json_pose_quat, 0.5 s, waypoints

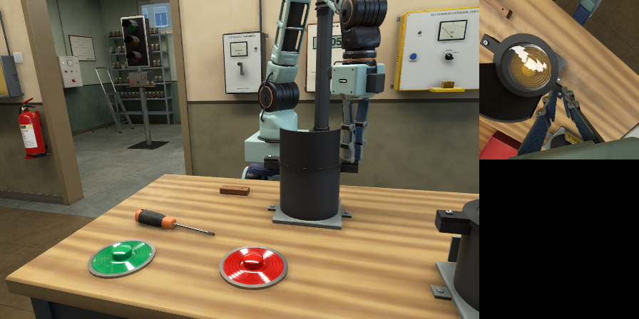R 391 250 155, 0 0 -100, -82 57 -1, 16. Camera 1094 253 341, -90 -34 -28, -34 94 -4
{"arm": {"position": [0.391, 0.250, 0.155], "rotation": [0.001, -0.464, 0.886, -0.003], "gripper": 0.016}}

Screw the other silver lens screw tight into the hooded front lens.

{"arm": {"position": [0.390, 0.251, 0.157], "rotation": [0.001, -0.686, 0.728, -0.003]}}
